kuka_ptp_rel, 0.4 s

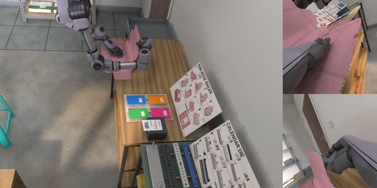R joints 12 10 84 -89 78 157, 464 -68 1023, -32 85 -41, 83 46 32, 5, tips 15 32 124, 22 62 126, 5 43 74, -11 40 66, -27 38 60. L joints -33 1 100 -118 46 100, 259 66 758, 12 -28 -95, -68 68 -28, 31, tips 55 -104 74, 30 -143 94, 5 -157 98, -20 -148 93, -45 -124 83. Torso joints 493. Base. Camera 123 -1489 2039, 19 65 -73, 98 -13 14

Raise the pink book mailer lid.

R: PTP_REL {A1 -10.74, A2 2.86, A3 17.49, A4 -8.78, A5 3.49, A6 0.81}
R: GRIP(7.5)
R: SET_thumb({thumb_x 0.8, thumb_y -1.1, thumb_z 0.8})
L: PTP_REL {A1 -0.05, A2 0.02, A3 0.04, A4 0.01, A5 -0.01, A6 0.01}
L: GRIP(15.3)
L: SET_index({index_x -0.1, index_y 0.9, index_z 3.6})
L: SET_middle({middle_x 0.0, middle_y 3.1, middle_z 2.4})
L: SET_ring({ring_x 0.1, ring_y 2.0, ring_z 2.4})
L: SET_little({little_x 1.1, little_y 1.4, little_z 1.6})
